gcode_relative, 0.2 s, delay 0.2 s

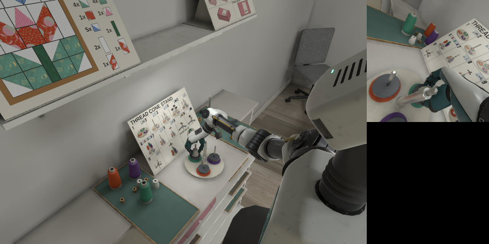R 473 -512 63, 0 0 -100, 81 59 0, 24, tips 15 27 124, 24 65 125, 7 66 125, -10 43 56, -22 42 51. Base. Camera 90 311 941, 38 -70 -61, -87 -49 1

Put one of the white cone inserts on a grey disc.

G91 G1 X0.0 Y0.0 Z0.0 A0.0 B0.0 C0.0 S31.5
M100 (thumb) -0.2 -4.0 0.1
M100 (index) 0.2 6.1 -0.2
M100 (middle) 0.0 5.3 0.0
